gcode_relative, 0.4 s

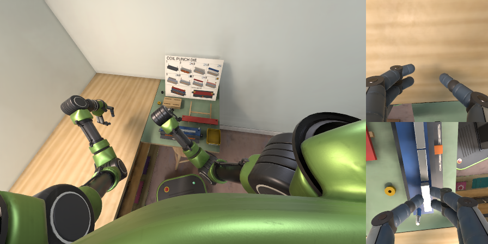R 471 2 100, -3 4 -100, -94 35 4, 8, tips 0 -14 145, 12 12 147, -12 12 147. L 591 357 126, 0 0 -100, 87 -50 0, 40, tips 0 29 145, 12 -28 147, -12 -29 146. Base. Head -12 60. Camera 99 -13 790, 49 -11 -87, -21 -98 0

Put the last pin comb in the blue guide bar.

T1 G91 G1 X-0.2 Y-0.2 Z-9.8 A0.0 B0.0 C0.0 S0.0
T2 G91 G1 X0.0 Y0.0 Z0.0 A0.0 B0.0 C0.0 S40.0
